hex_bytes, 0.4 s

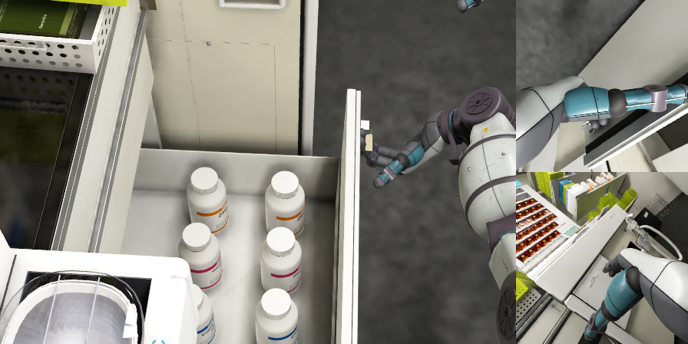R 302 1021 1119, -97 3 -25, -25 -10 96, 119, tips 21 -14 152, 30 130 154, 6 130 155. L 148 1283 962, -95 0 30, 0 -100 1, 32, tips 145 1 79, 29 -49 137, 7 -54 140. Camera 1666, -2 82 57, 100 3 0

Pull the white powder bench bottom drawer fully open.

8008008008008008000008008008008008008008008008007C58036F4800800800C8680080080080086979C80A8587B4
